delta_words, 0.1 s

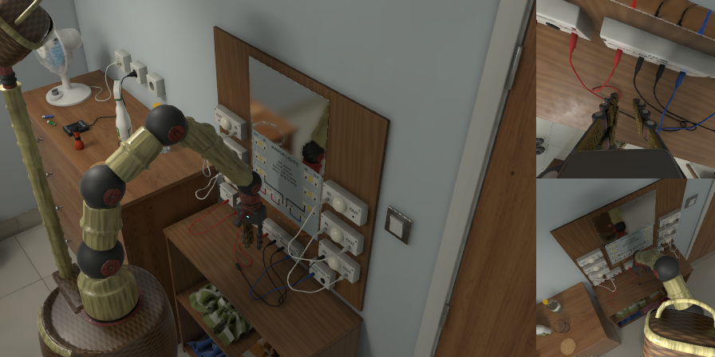R -54 1396 1471, 4 100 5, 86 -1 -51, 27. Base. Camera 1513, 0 60 80, 100 0 0

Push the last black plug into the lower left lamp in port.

R left 18 down 13 near 13 tipnear 1 ccw 18 tipleft 1 open 3 B500500500
